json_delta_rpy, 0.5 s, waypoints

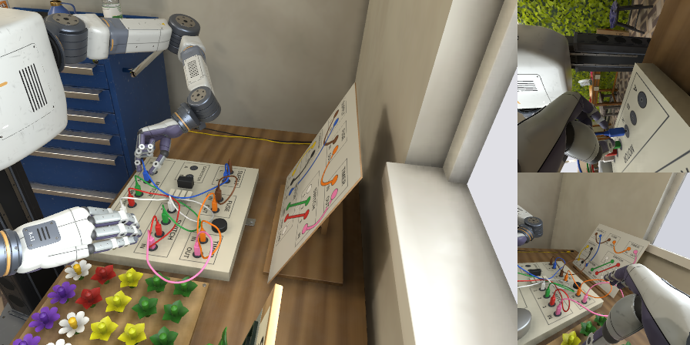R 463 -207 187, 4 56 -82, 67 60 44, 96, tips 15 -12 123, 21 106 124, 4 106 125, -13 107 122, -28 104 102. L 319 124 69, 4 -74 -67, 98 17 -14, 8, tips 14 -31 124, 15 -63 125, 6 -44 65, -10 -42 58, -22 -40 53. Base. Camera 850 -546 661, -26 76 -60, 94 34 2

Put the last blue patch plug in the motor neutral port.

{"right": {"position": {"x": 0.1, "y": 0.0, "z": -0.1}, "thumb": {"thumb_x": 0.0, "thumb_y": 0.1, "thumb_z": 0.0}, "index": {"index_x": 0.0, "index_y": -0.1, "index_z": 0.0}, "ring": {"ring_x": 0.0, "ring_y": -0.1, "ring_z": 0.0}}, "left": {"position": {"x": 0.8, "y": -2.2, "z": 4.1}, "rotation": {"roll": 1.4, "pitch": 2.4, "yaw": -0.1}, "grip": 0.00, "thumb": {"thumb_x": 0.8, "thumb_y": -9.2, "thumb_z": 0.1}, "index": {"index_x": 0.9, "index_y": 9.3, "index_z": 0.2}, "middle": {"middle_x": 0.1, "middle_y": 0.0, "middle_z": 9.5}, "ring": {"ring_x": 0.6, "ring_y": 1.4, "ring_z": 8.1}, "little": {"little_x": 0.4, "little_y": 1.1, "little_z": 7.1}}}
